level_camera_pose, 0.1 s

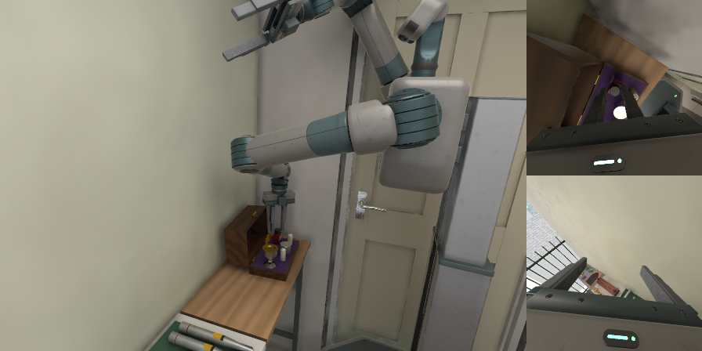R -68 -115 703, -77 42 -47, -25 48 84, 128. L 75 565 1135, -1 100 1, 96 0 29, 34. Camera 661, 1 28 96, 100 -3 0
R483471426423542453475548584128 L519641534499600501596500529034

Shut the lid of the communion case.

L517627532494600502593505537034
